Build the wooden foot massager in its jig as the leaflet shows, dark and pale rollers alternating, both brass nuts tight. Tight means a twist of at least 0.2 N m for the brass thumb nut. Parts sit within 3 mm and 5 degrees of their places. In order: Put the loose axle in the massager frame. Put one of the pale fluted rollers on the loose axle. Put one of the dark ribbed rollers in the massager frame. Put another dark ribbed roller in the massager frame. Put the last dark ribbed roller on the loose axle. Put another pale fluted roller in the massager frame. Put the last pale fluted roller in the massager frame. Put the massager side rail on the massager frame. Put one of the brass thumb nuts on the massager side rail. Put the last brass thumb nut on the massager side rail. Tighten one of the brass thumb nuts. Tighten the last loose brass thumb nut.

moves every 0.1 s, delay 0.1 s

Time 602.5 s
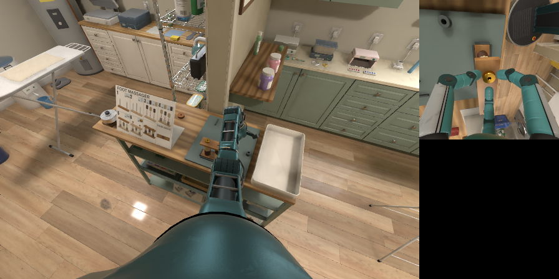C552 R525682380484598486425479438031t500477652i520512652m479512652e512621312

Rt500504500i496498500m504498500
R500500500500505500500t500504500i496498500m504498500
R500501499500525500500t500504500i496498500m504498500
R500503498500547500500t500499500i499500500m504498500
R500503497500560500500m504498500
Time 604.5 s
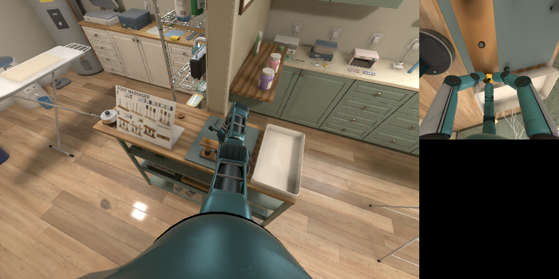C552 R525682380523597505594477526015t500482652i513508651m487507651e516613317

R500503503502564501500t500507497i494496497m507496497
R501503503502564501500t500508497i493496497m509495496
R501503503501564500500t500509496i491495496m510494495
R501503502501563500500t500510496i490494495
R501503502502564499500t500511495i489493494m512493494
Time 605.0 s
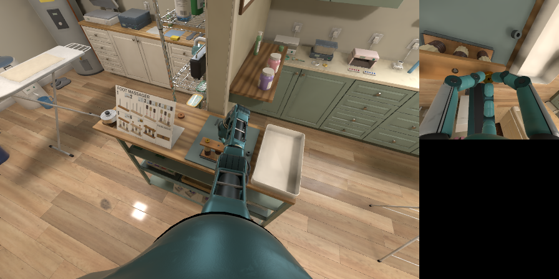C552 R525682380515597482564477427015t500482652i513507651m487507651e515619313

R501503502502560499500i488493493m513493493
R501503502502539500500t500512494i487492492m514492492
Rt500513494i486492492m515491492
R499503501501503499500i485491491m516491491
Rt500514493i484491490m517490490
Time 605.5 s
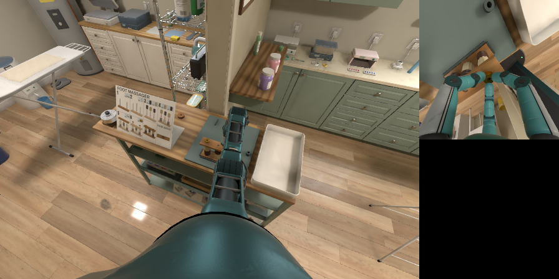C552 R525682381500597478504478403014t500483652i513507651m487507651e513621312

Rt500515492i483490489m518490489
hold
R499502501501498500500t500509495i488493493m512493493
R499499501500497500500t500498499i500500498m500500498
R499493501500494499500t500489503i509505501m491505501
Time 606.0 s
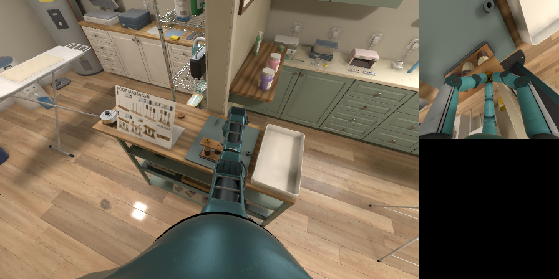C552 R525682380501598478505478403011t500487649i513507651m487507651e513621311

R499488501501489499500t500486504i510506501m489506501
R499489500504474501500i510506502
R500495498506459502500t500496501i504503501m495503501
R501499497509450505500m499501500
R502500497510449508500
